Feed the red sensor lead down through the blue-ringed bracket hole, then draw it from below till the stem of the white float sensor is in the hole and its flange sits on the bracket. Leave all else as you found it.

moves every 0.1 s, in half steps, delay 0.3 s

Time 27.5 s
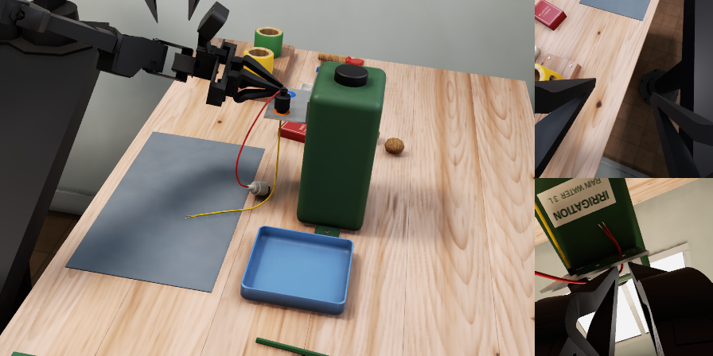C530 R510633551599512489513491599027 L459650656510583445403519512066

R499532508
R511510501
hold
hold
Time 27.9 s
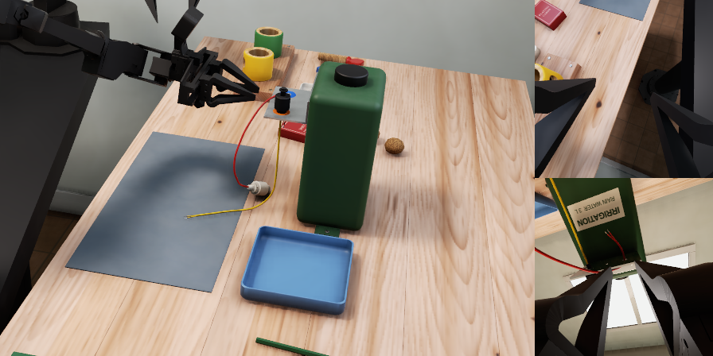C530 R503639554597508477523499597027 L459650656510583445403519512066

R509476498505502493500
hold
R507476499
R512476498
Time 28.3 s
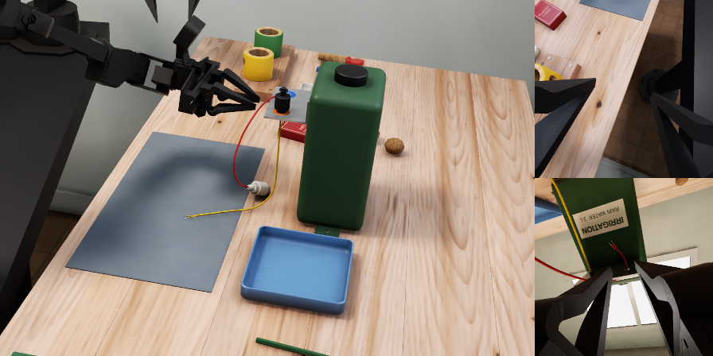C530 R504641554597508476524500597027 L459650656510583445403519512066

R527476492
R549476484503502495495
R569480478
R581482474503502495497
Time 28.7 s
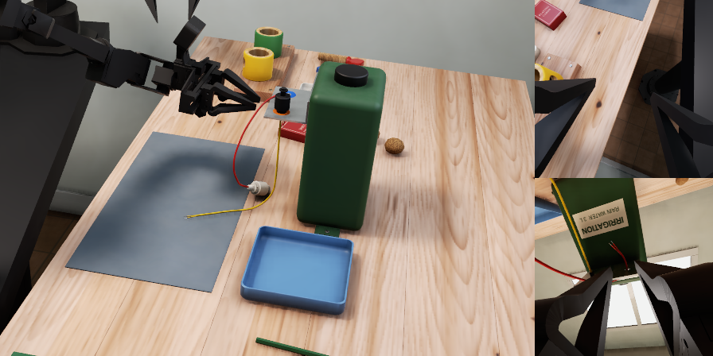C530 R505641554597508476524500597027 L459650656510583445403519512066

R574480477501500494500
R557478485
R536476494
hold
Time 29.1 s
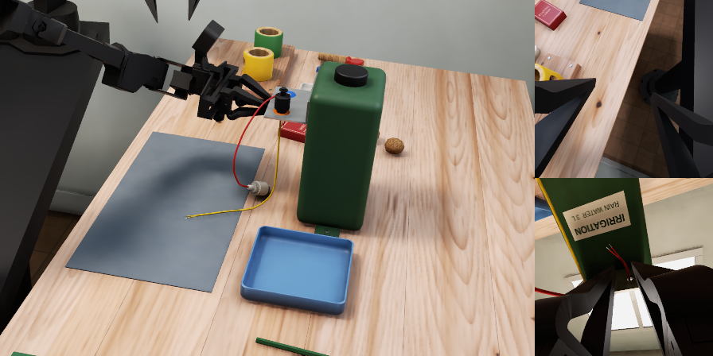C530 R515642550597508475525499597020 L459650656510583445403519512066

hold
hold
R507474502503500495480
hold
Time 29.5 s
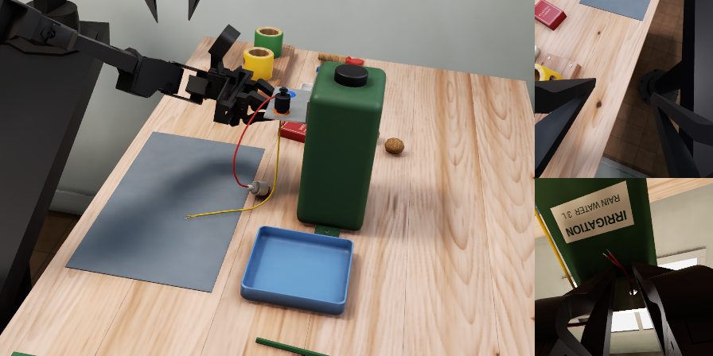C530 R518642549597508476524500597020 L459650656510583445403519512066

hold
hold
hold
hold
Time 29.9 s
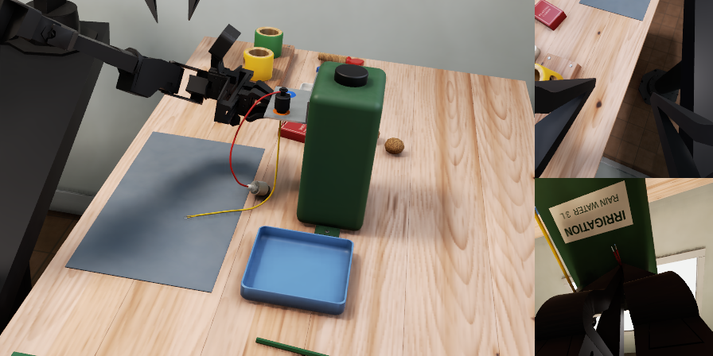C530 R519642549597508476524500597000 L459650656510583445403519512066

R496486521506502501500
R485498540506504508500
R471512564508500517500
R458520582510494525500
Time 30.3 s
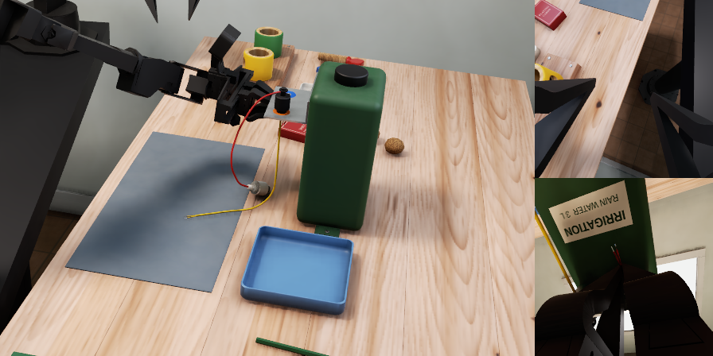C530 R519642550597508475525499597000 L459650656510583445403519512066

R452516581514488530500
R449508571516484533500
R452506561514480534500
R454498554514478534500
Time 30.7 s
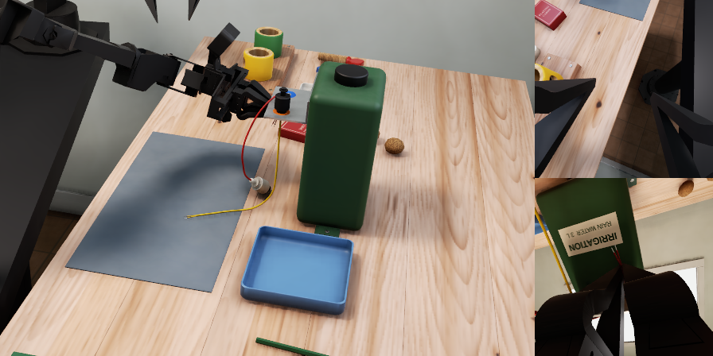C530 R515647557595519475525501597000 L459650656510583445403519512066

R454494554513474533500
R452500556510474533500
R450498560510472533500
R451496564511470530500
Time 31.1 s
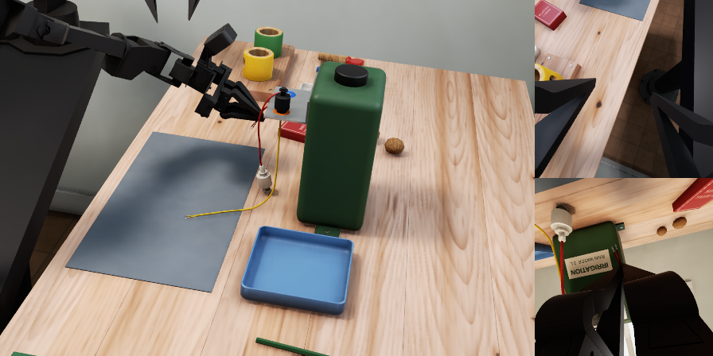C530 R507656566589543487514502599000 L459650656510583445403519512066

R450506565509470531500
R450518563505470532500
R447520562505470532500
R448516564506470531500
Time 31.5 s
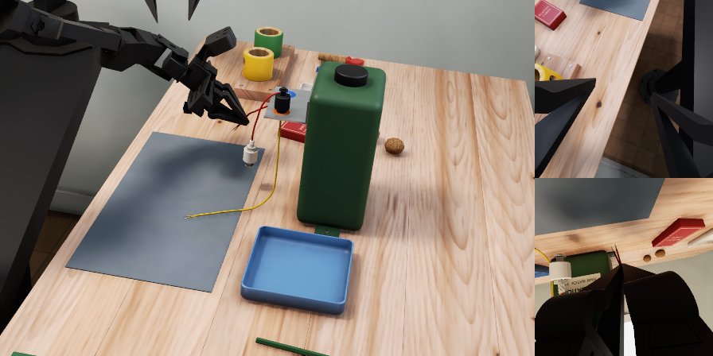C530 R500663573580560499499503600000 L459650656510583445403519512066

R456508560507474525500
R465498553509480518500
R479488542
R490482529508492504500
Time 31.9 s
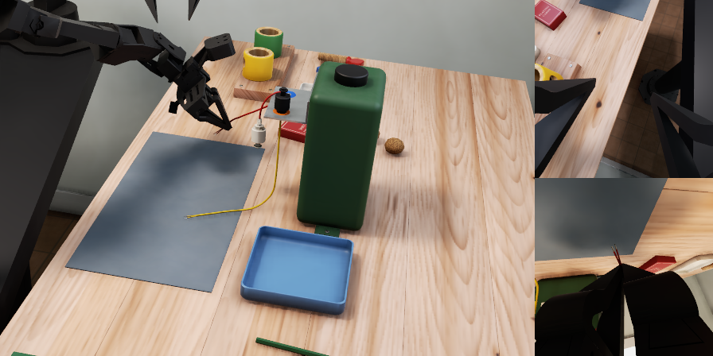C530 R492669580566574509483502599000 L459650656510583445403519512066

hold
R498478520
hold
hold
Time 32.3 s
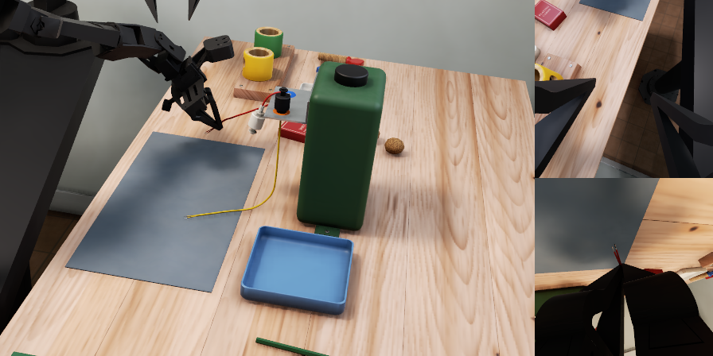C530 R489671583561578513479500598000 L459650656510583445403519512066

hold
R503478513503498495500
R513488494501504492500
R525490477500512487513
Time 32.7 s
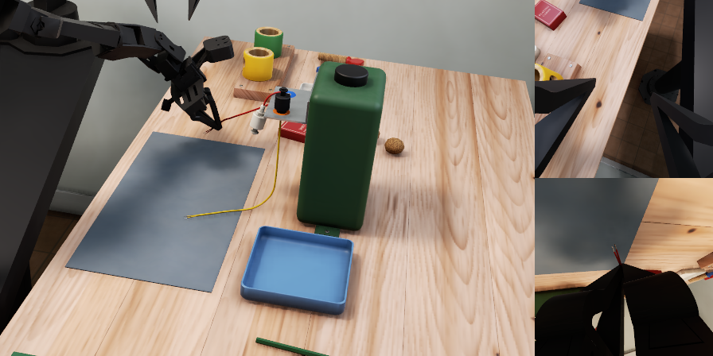C530 R489671583561578513479500598000 L459650656510583445403519512066

R526458472501522479500
R523422471500528472521
R519396475500532467500
R509384485500532464509
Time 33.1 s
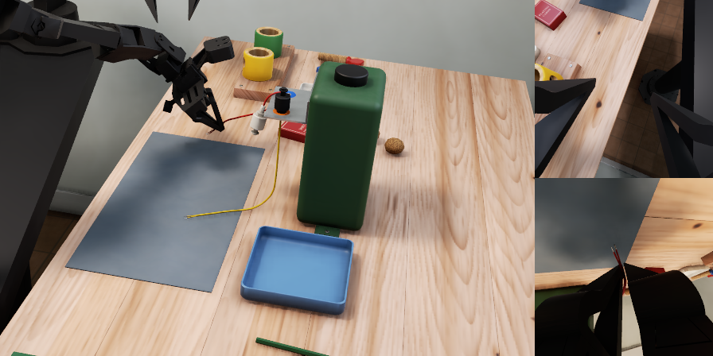C530 R491671581565575510484500599013 L459650656510583445403519512066

R508386491499530463500
R510402490497532464500
R516412485497534464500
R520424484495534465500
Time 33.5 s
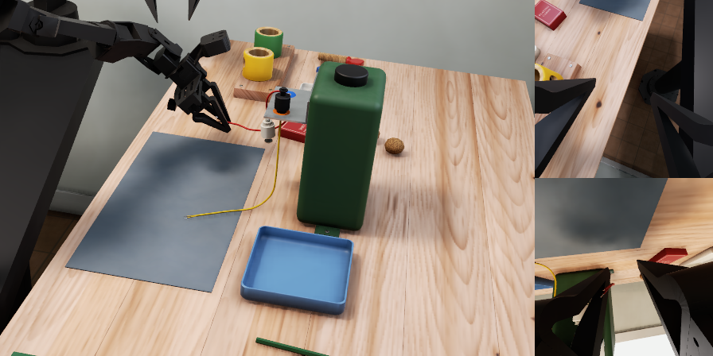C530 R493663575575565494503506600033 L459650656510583445403519512066

R520432484495534465500
R522432485495534465497
R522434485498534466500
R524436481498534466500
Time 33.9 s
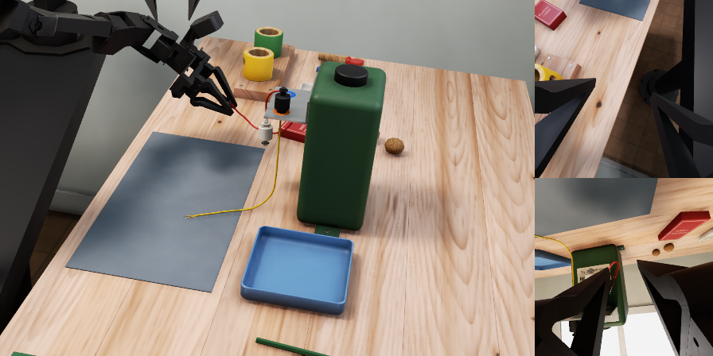C530 R495655572582553478521508598033 L459650656510583445403519512066

R527438476498534466500
R532438470498536466500
R539438459497536464500
R547440450498536466497
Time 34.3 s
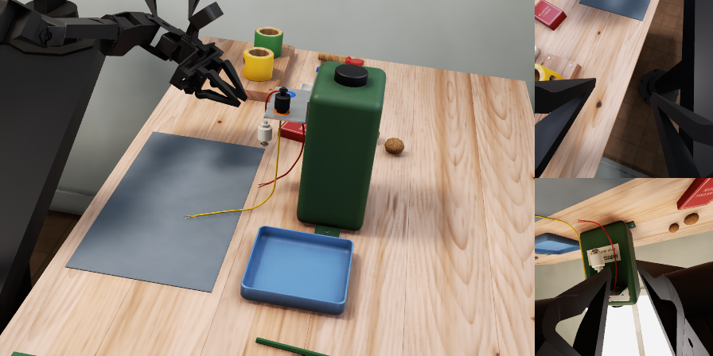C530 R499648568583537459542506591030 L459650656510583445403519512066

R546446448498532468500
R540454453500526474500
R526462469502518480500
hold
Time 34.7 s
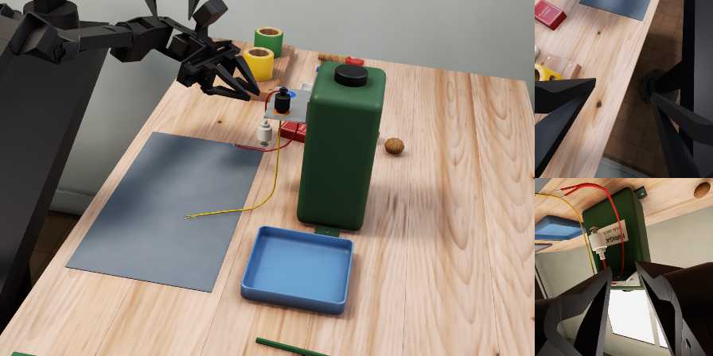C530 R505642563579522443558502582027 L459650656510583445403519512066

hold
hold
hold
hold
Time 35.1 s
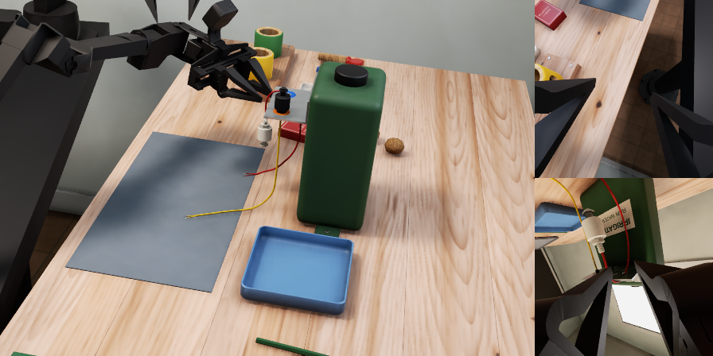C530 R508641559576517437564499577027 L459650656510583445403519512066

hold
hold
hold
hold
